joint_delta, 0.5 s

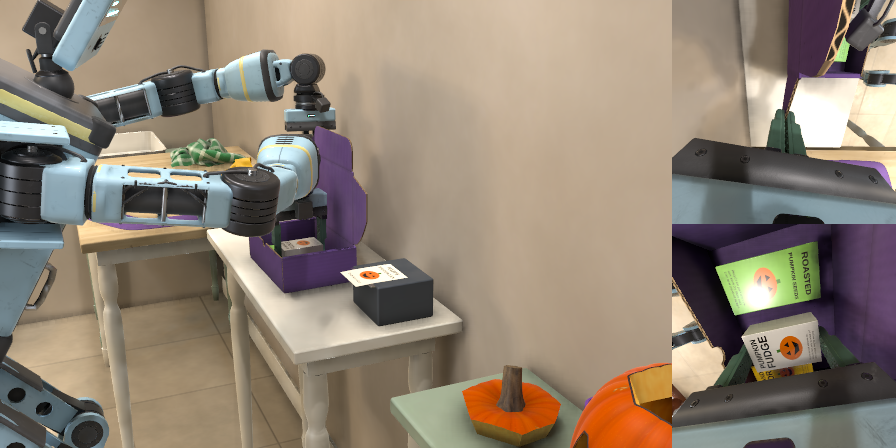R joints 111 14 -81 77 79 -94 -29, 572 -51 52, 0 0 -100, 100 0 0, 84. L joints 130 10 -87 42 98 -98 -69, 670 128 191, -3 -10 -99, -98 21 1, 2. Torso joints 345. Base. Camera 88 -1473 584, 35 88 -30, 93 -38 -2

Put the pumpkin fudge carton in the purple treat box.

R488499477493494530498511 L500501500501499501500498 T499 B500500500
